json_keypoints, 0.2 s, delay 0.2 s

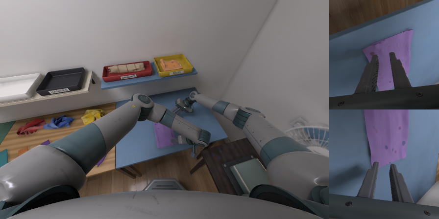R 659 -53 60, -7 65 -76, 7 76 64, 25. L 432 -73 69, 28 46 -84, -20 89 41, 25. Base. Head 0 52. Camera 132 -3 807, 62 0 -79, 0 -100 0
{"right": {"points": [667.5, -130.9, 150.9, 657.3, -70.2, 45.4, 660.6, -35.9, 74.5]}, "left": {"points": [397.7, -127.8, 170.4, 427.2, -53.2, 78.4, 436.1, -93.2, 59.8]}, "base": [0.0, 0.0, 0.000], "head": [-0.001, 0.902]}

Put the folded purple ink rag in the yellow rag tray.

{"right": {"points": [663.8, -127.1, 182.5, 653.4, -81.0, 69.4, 661.5, -40.1, 96.3]}, "left": {"points": [426.7, -99.4, 210.7, 438.2, -39.6, 104.4, 454.8, -84.7, 92.4]}, "base": [0.1, 0.0, 0.000], "head": [-0.001, 0.901]}
